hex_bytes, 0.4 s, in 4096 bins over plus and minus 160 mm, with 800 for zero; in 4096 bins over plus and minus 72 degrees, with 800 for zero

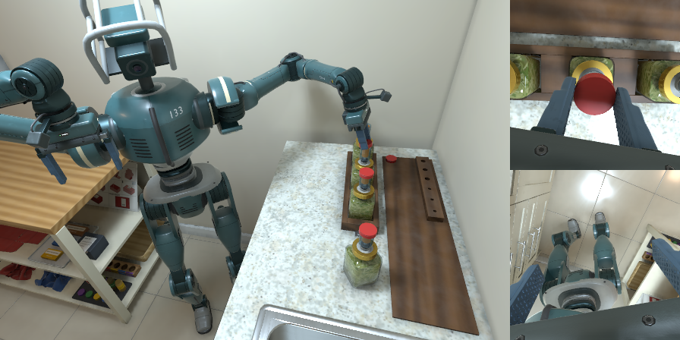R -408 365 520, 0 100 0, -96 0 -29, 110. L 296 551 807, 29 95 -14, -44 0 -90, 39. Base. Camera 761, -7 61 79, 99 11 0

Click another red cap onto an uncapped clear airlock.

8008008008008008000008368088217FE7DB7FFBFA800800800
